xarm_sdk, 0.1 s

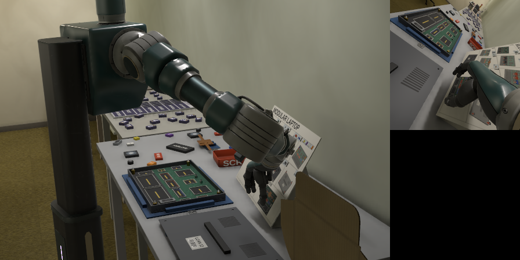R 380 -177 78, 3 6 -100, 28 96 6, 67, tips 15 5 125, 23 87 126, 7 88 125, -10 40 66, -21 39 59. Base. Camera -555 -1313 704, 52 81 -28, 83 -55 -4
arm.set_servo_cartesian([379.6, -176.6, 77.9, 176.4, 0.5, 163.9])
arm.set_gripper_position(592)
arm.move_thumb(15.4, 5.5, 124.7)
arm.move_index(23.4, 87.2, 125.6)
arm.move_middle(6.7, 87.5, 125.4)
arm.move_ring(-9.6, 40.4, 66.3)
arm.move_little(-21.3, 38.5, 59.3)
base.move(0.0, 0.0, 0.0)

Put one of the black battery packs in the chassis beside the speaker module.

arm.set_servo_cartesian([354.4, -227.3, 76.4, 176.8, 0.6, 171.4])
arm.set_gripper_position(594)
arm.move_thumb(15.9, 5.0, 124.6)
arm.move_index(23.4, 87.3, 125.6)
arm.move_middle(6.7, 87.7, 125.4)
arm.move_little(-21.1, 38.5, 59.5)
base.move(-0.1, 0.1, 0.0)
